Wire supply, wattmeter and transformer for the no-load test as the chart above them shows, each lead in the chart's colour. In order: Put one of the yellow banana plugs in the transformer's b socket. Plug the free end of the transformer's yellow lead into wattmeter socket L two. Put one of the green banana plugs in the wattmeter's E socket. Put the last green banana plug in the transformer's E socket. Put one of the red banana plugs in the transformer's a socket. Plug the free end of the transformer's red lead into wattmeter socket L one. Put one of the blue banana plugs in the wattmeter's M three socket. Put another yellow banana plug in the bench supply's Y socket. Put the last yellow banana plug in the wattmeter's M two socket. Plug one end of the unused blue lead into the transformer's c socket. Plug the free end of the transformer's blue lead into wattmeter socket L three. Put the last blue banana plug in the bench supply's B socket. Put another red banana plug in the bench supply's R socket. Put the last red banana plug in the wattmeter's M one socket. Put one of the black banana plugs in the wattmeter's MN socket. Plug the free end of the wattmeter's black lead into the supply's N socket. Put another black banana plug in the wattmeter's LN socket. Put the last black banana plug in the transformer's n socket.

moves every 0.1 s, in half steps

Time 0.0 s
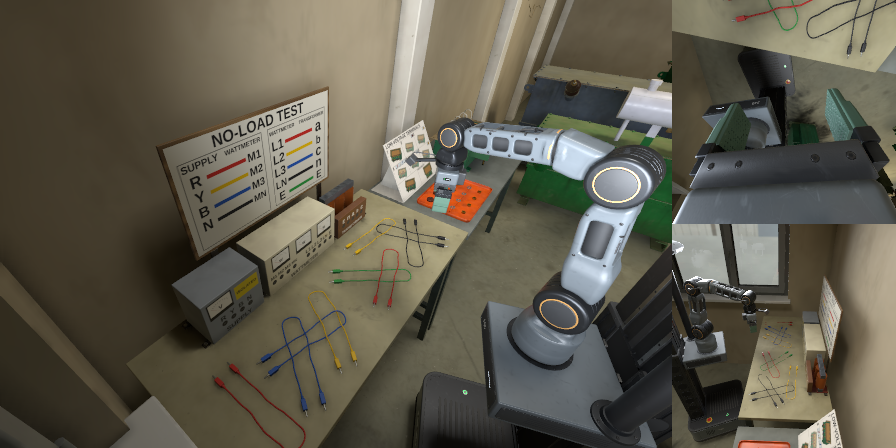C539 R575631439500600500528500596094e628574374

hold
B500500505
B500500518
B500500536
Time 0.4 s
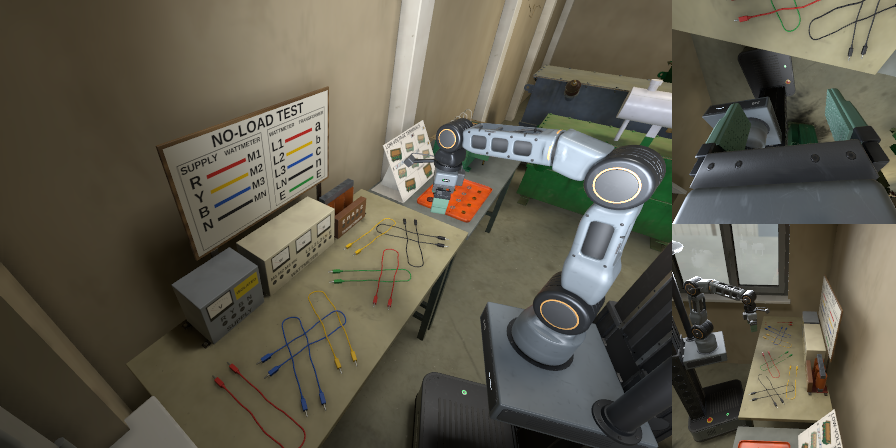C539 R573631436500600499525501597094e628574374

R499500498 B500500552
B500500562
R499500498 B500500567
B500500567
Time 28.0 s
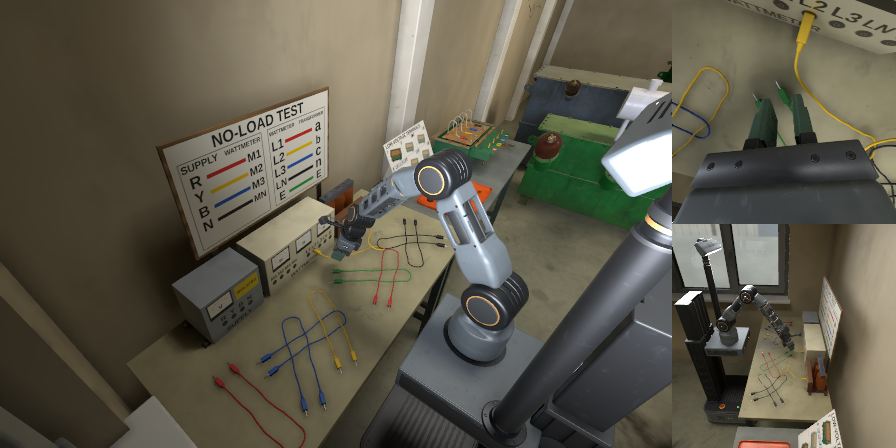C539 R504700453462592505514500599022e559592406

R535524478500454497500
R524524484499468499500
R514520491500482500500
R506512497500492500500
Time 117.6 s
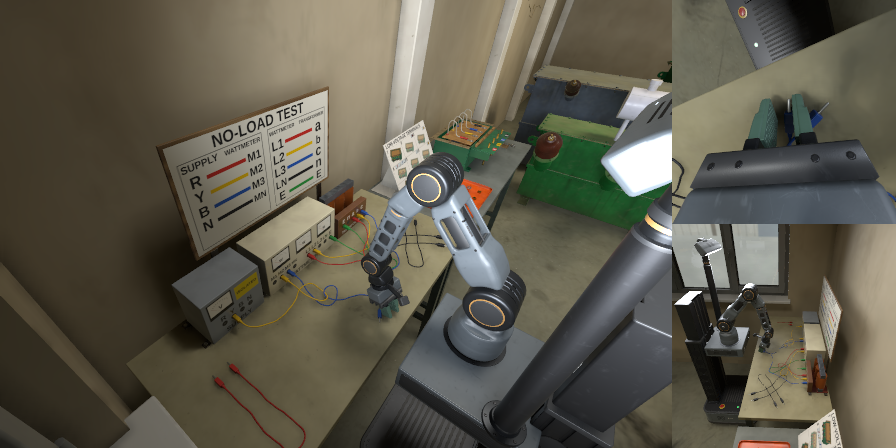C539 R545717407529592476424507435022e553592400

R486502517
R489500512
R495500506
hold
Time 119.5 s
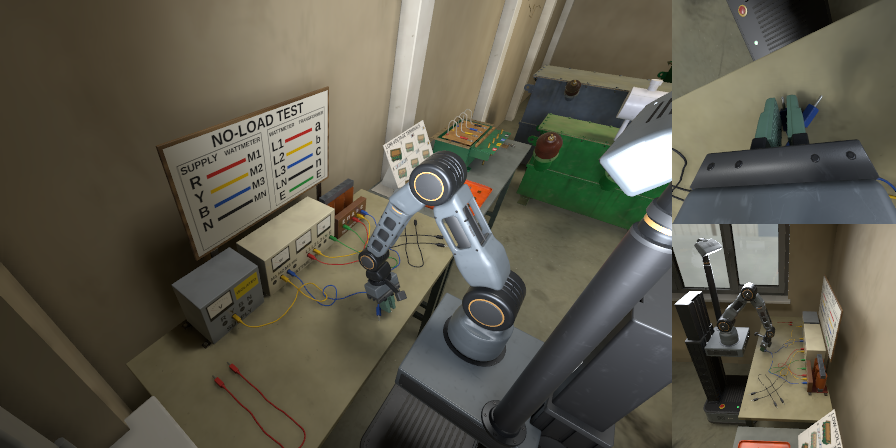C539 R544712408529593476424507435011e556589399

R507438493
R505434494500502500500
R504436496500506500500
R499448504497518500500
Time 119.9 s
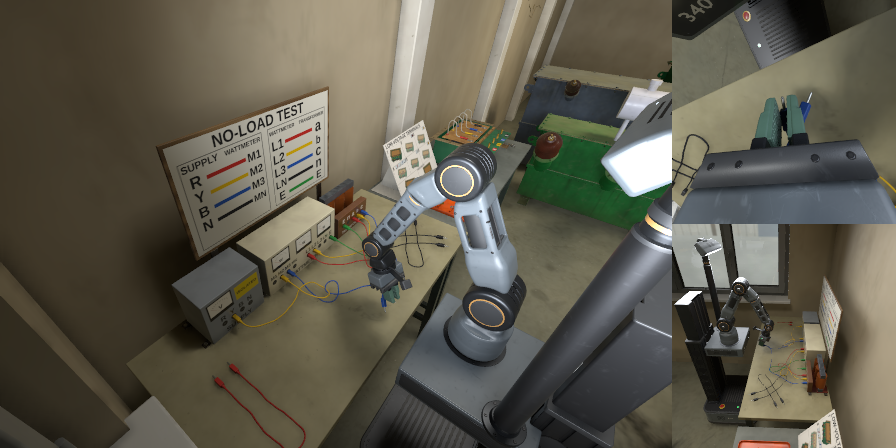C539 R545699407528593476423507437011e566581391

R492462514497530500500
R487486526499542501500
R482506530499550501500
R481518534499552501500
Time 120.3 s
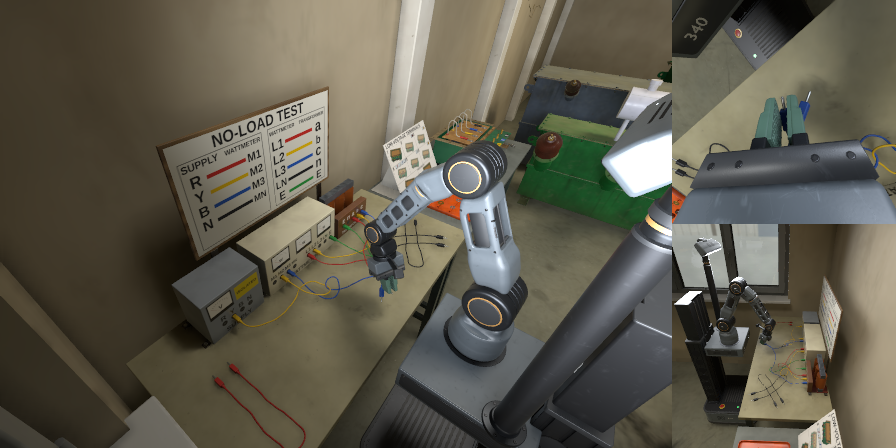C539 R542695411519592467408505462011e568581393

R480520536500552503500
R480518536500552503500
R480518536501552501500
R480518536501552501500
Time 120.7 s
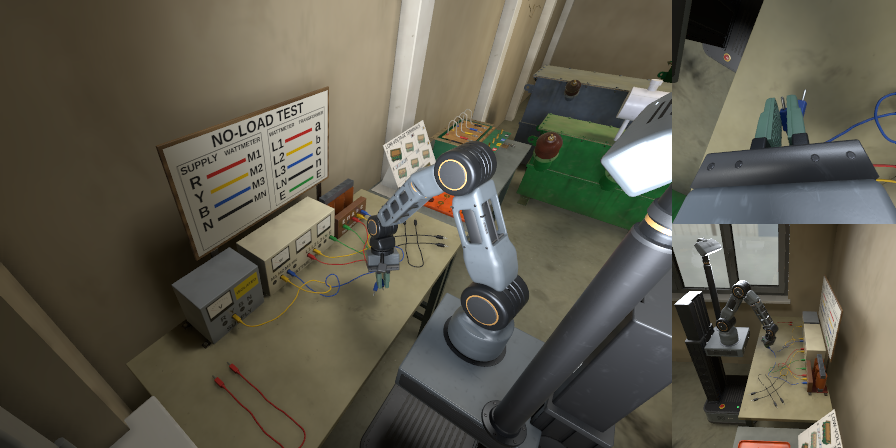C539 R538699419504592462400504499011e567584400

R480518536503552503500
R480518536502554504500
R480518536500554503500
R480518539501552501500
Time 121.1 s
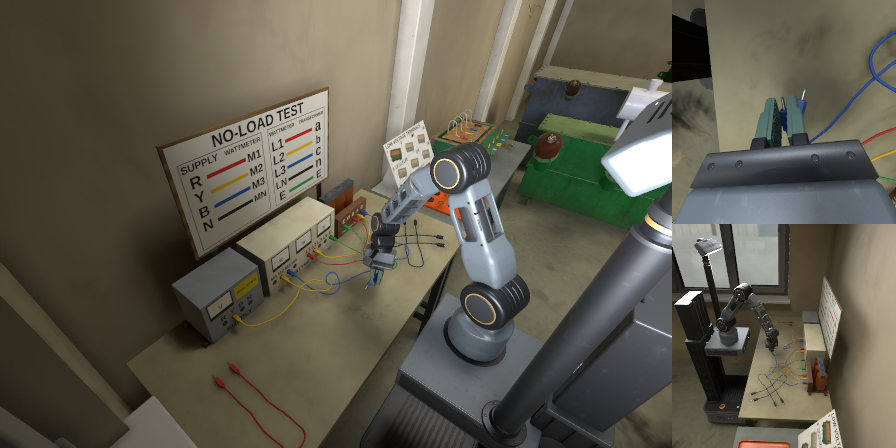C539 R533703427487593464408502538011e567587405

R480518539503552503500
R481520537503550503500
R484526534501546501500
R489538523501532501500
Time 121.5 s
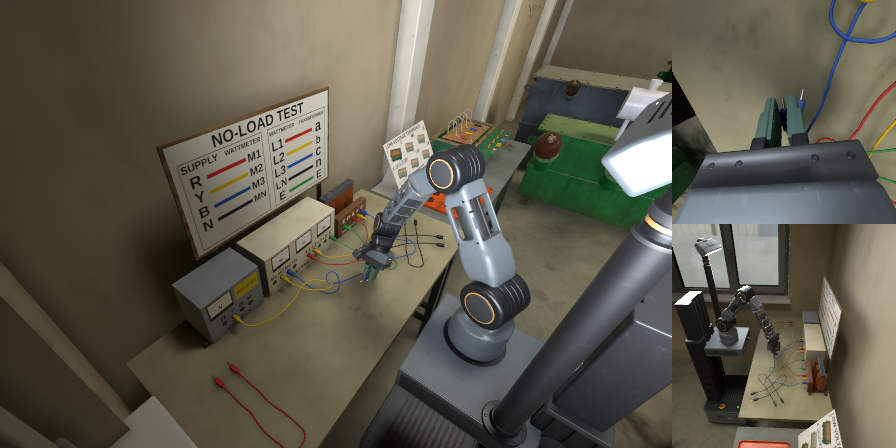C539 R529707435475593472427501569011e566590410

R495546511503516500500
R499542504503506500500
R500530500500502500500
R501518499
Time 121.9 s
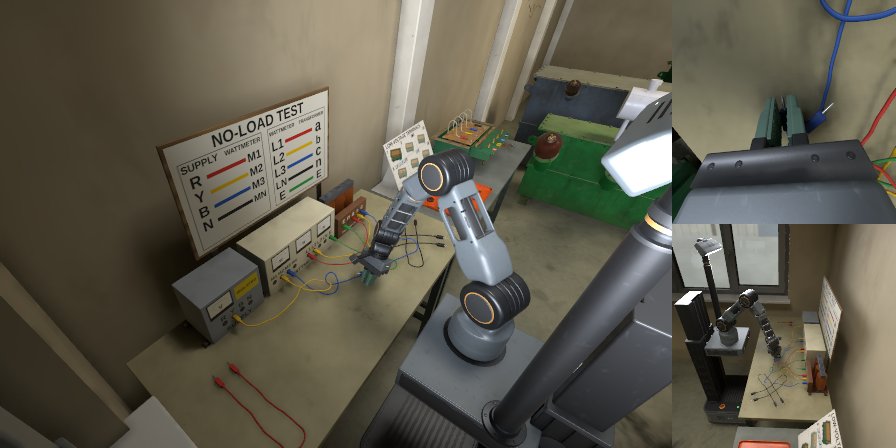C539 R529716436472593475433500574011e564595415

R500508500
hold
R500502500
hold
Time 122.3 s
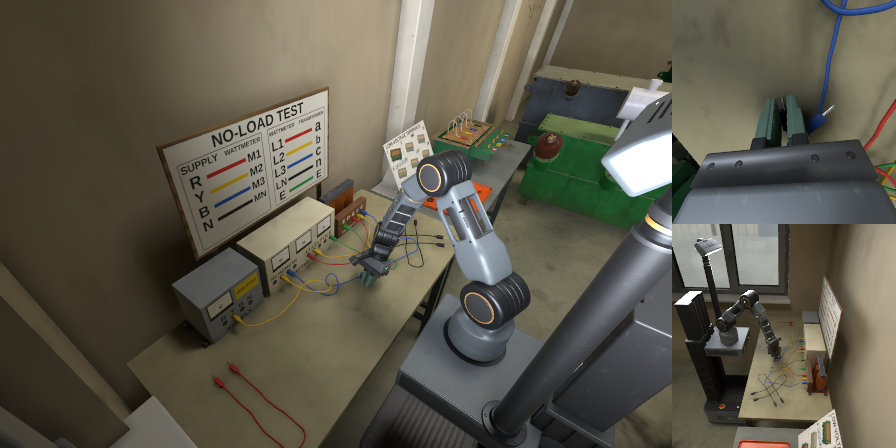C539 R529717436472593475433500574011e563596416

hold
hold
R500502500500500500510
R500502500500500500507
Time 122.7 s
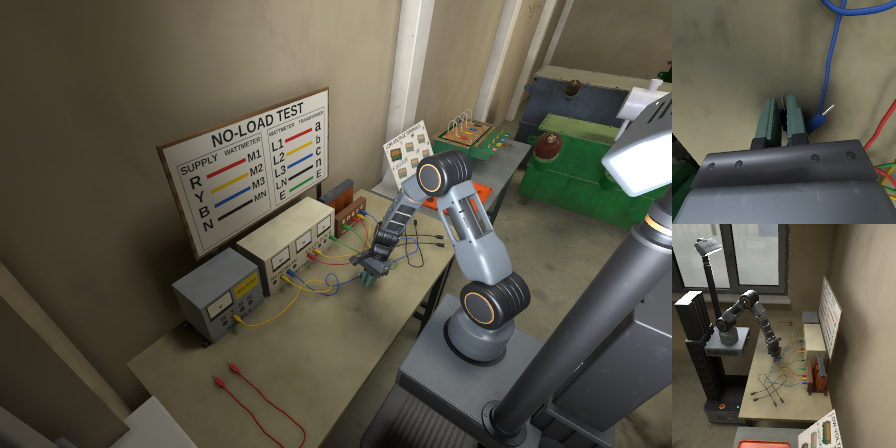C539 R529717436472593475433500574011e563596416

hold
hold
R500488500
R500466500
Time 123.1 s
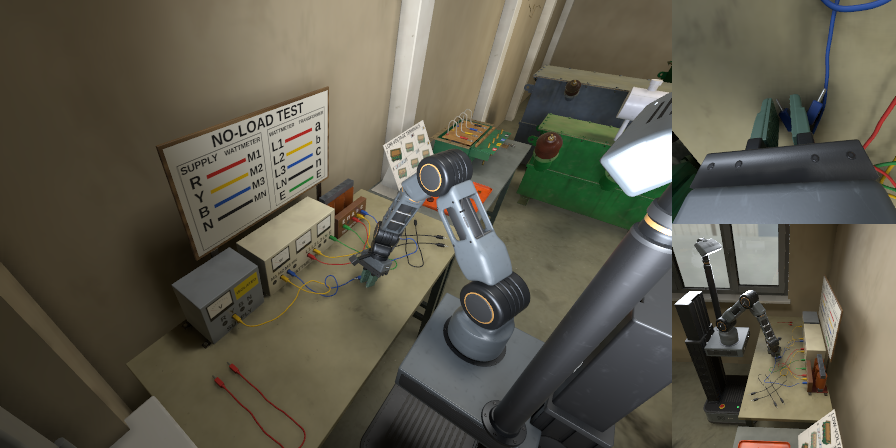C539 R529715436472593475433500574018e563596415

R500456506500510500500
R502462513500528500500
R503474520500546500500
R505480524500558500500
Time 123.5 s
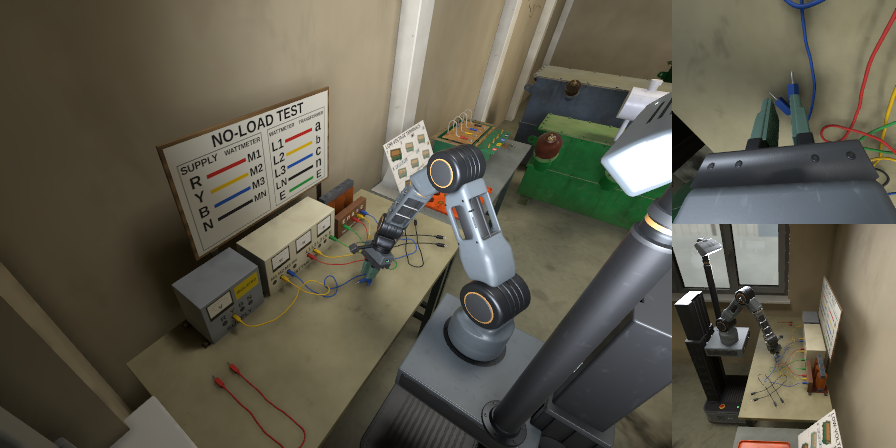C539 R529708439467593482453500588018e567590411

R506484525500564500500
R506486525500564500500
R506488522501554501500
R505492515503538500500
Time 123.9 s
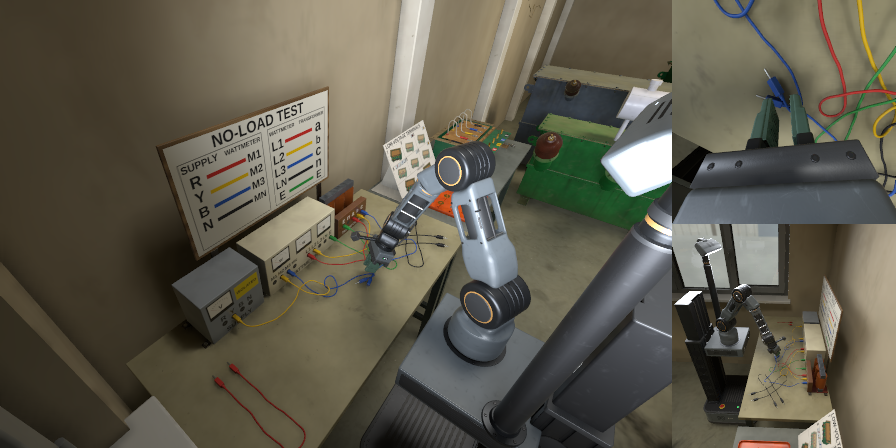C539 R530705444462593496490500600018e570587408

R502496510500522500500
R499498504500510500500
R500498503500504500500
hold
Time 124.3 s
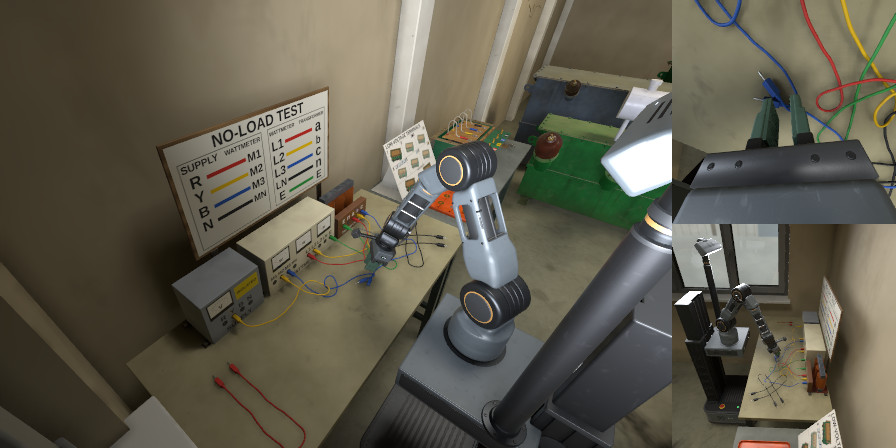C539 R530705445462593501502500600018e571587407

hold
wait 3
R493506493500488500506
R485512486500476500500
R478516482500464500500
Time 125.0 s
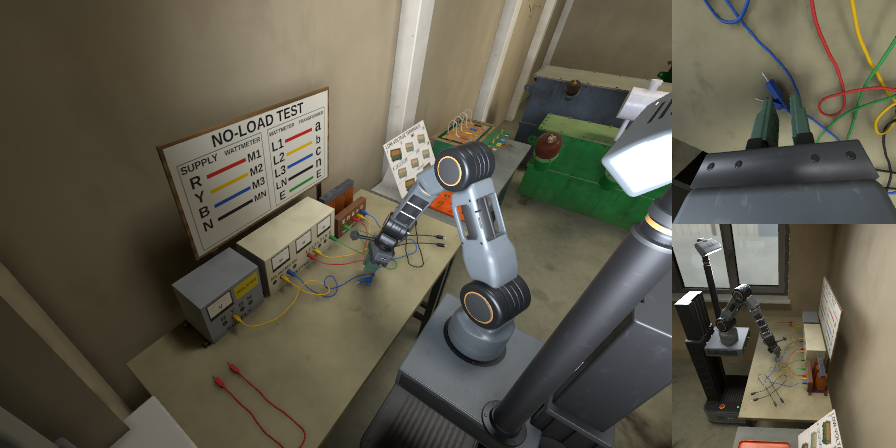C539 R529706444462593497493500600018e570588408

R474516481500458500500
R474518478500456500500
R475520479500458500500
R480528484499466499500
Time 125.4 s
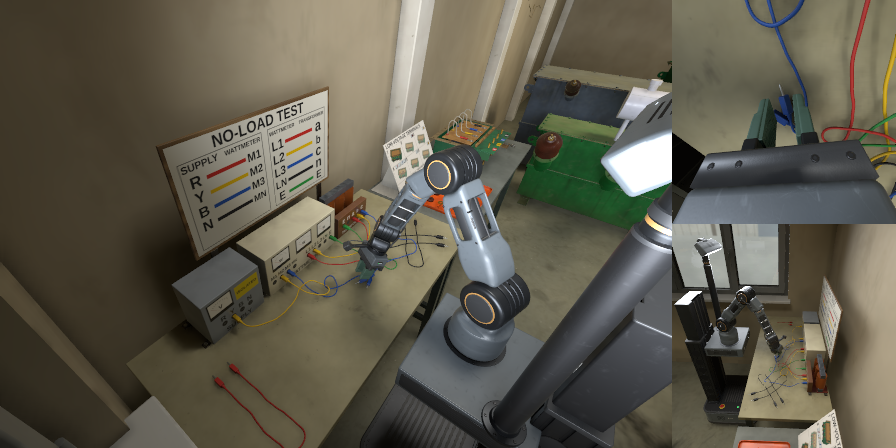C539 R524710440465593486462500593024e565591410

R486534489499476499500
R494532495500488500500
R500526497
R500516500
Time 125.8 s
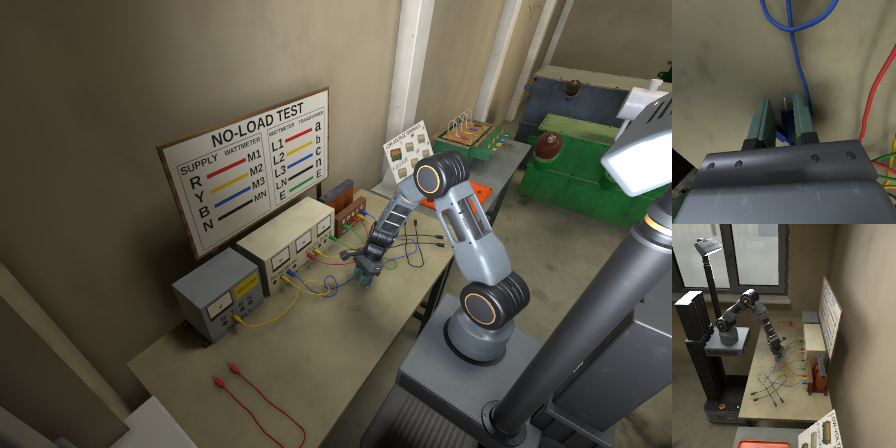C539 R522716438467593482452500588024e561596414

R499508501500500500476
hold
hold
hold
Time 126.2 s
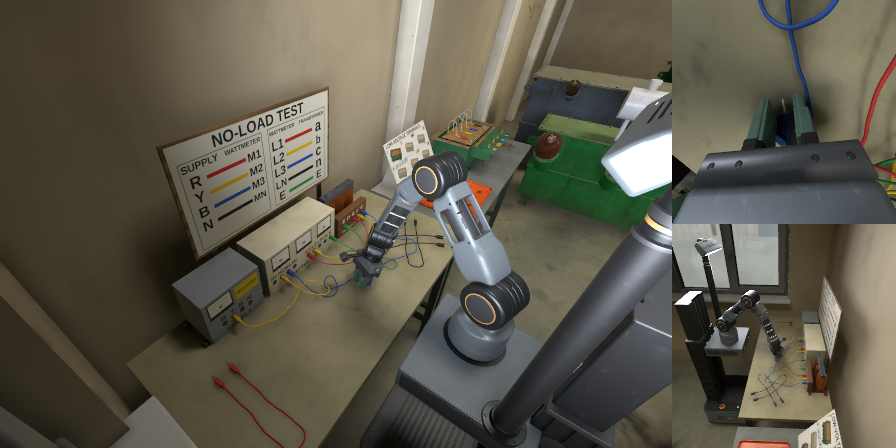C539 R522717438467593482452500588022e560597415

hold
hold
hold
hold
R501480499
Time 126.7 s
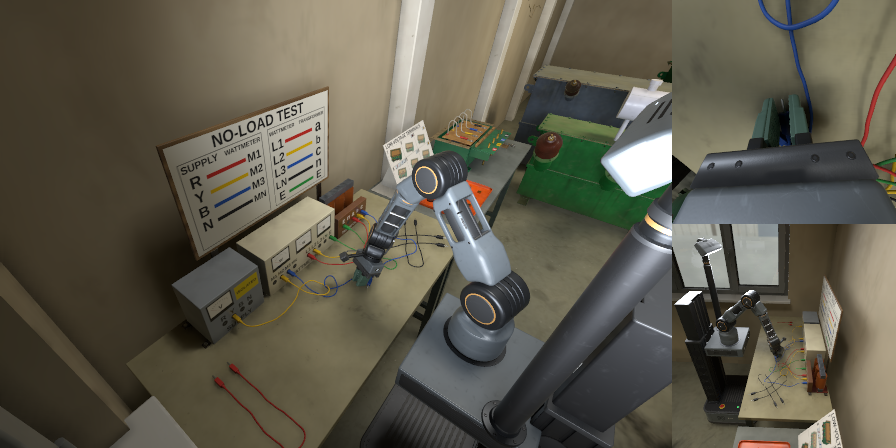C539 R522717438467593482452500588016e560597415

R503464497500496500500
R510468493500484500500
R514482488500472500500
R517490485499466501500
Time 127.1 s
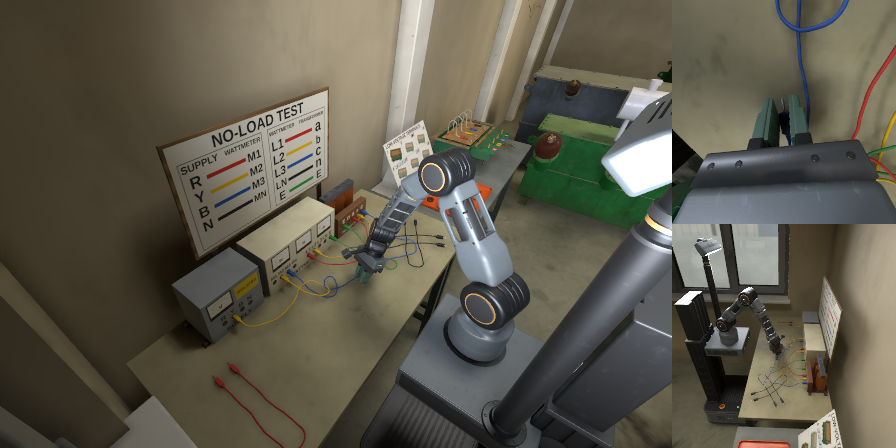C539 R523711437469593479443500582016e563593411

R519494482499462501500
R521498481500460500500
R519498482500462500500
R519498482499462499500
